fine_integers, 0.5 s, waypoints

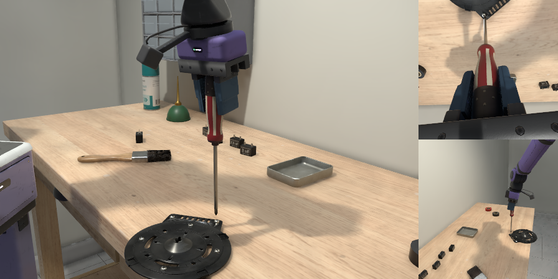R 775 94 211, 13 14 -98, -80 59 -2, 27. Camera 836 -494 331, -12 95 -29, 99 13 1
77476,9366,21061,-13394,26451,988,2723

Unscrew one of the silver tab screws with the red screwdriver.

77605,9088,20202,-13412,26448,989,1757
